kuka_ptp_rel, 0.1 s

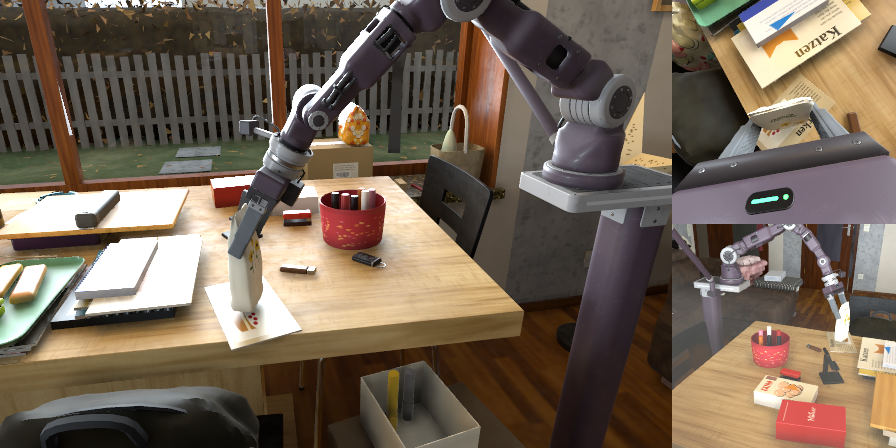R joints -13 58 -17 82 6 15 22, 698 -65 899, 44 -18 -88, -37 -93 0, 76. Camera 697 666 1211, -19 -91 -37, -98 21 -1

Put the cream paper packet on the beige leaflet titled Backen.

PTP_REL {A1 0.03, A2 0.28, A3 0.04, A4 -0.02, A5 0.05, A6 -0.25, A7 0.01}
GRIP(68.3)
